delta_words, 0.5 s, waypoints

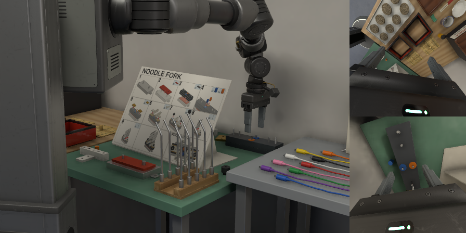R 273 467 1733, -1 100 0, -65 0 -76, 72. L -515 188 1890, 0 100 0, 17 0 99, 110. Base. Camera 549, 0 24 97, 100 0 0

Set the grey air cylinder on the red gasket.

R left 2 down 55 away 1 tipaway 0 L right 0 B500500500
